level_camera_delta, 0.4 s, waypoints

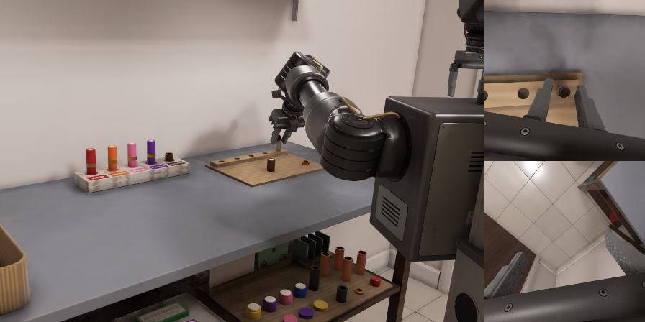R 689 197 1475, 0 100 0, -98 0 -17, 110. L 144 402 1608, -22 86 45, 90 0 43, 32. Base. Camera 460, 1 29 96, 100 -5 0

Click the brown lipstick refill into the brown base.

R500500500 L500501500500500500468 B500500500
